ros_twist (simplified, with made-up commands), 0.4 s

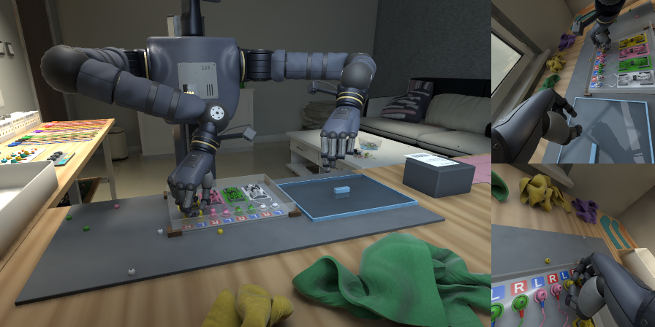R 525 -80 23, 0 0 -100, 71 -70 0, 1, tips 17 34 106, 19 55 108, 7 45 64, -10 43 57, -22 42 52. L 528 238 103, 0 0 -100, -64 77 0, 7, tips 15 -31 125, 16 -63 126, 6 -43 74, -10 -40 66, -21 -39 59. Base. Camera 1110 -147 324, -91 28 -30, 29 96 -2

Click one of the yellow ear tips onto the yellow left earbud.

right_twist: {linear: {x: 0.003, y: 0.001, z: -0.001}, angular: {x: 0.00, y: 0.00, z: 0.00}}
right_gripper: {position: 0.000}
right_thumb: {thumb_x: 0.000, thumb_y: 0.000, thumb_z: 0.000}
right_index: {index_x: 0.000, index_y: 0.000, index_z: 0.000}
right_middle: {middle_x: 0.000, middle_y: 0.000, middle_z: 0.000}
right_ring: {ring_x: 0.000, ring_y: 0.000, ring_z: 0.000}
right_little: {little_x: 0.000, little_y: 0.000, little_z: 0.000}
left_twist: {linear: {x: 0.000, y: 0.000, z: 0.000}, angular: {x: 0.00, y: 0.00, z: 0.00}}
left_gripper: {position: 0.007}
left_thumb: {thumb_x: 0.000, thumb_y: 0.000, thumb_z: 0.000}
left_index: {index_x: 0.000, index_y: 0.000, index_z: 0.000}
left_middle: {middle_x: 0.000, middle_y: 0.000, middle_z: 0.000}
left_ring: {ring_x: 0.000, ring_y: 0.000, ring_z: 0.000}
left_little: {little_x: 0.000, little_y: 0.000, little_z: 0.000}
cmd_vel: {linear: {x: 0.000, y: 0.000}, angular: {z: 0.000}}
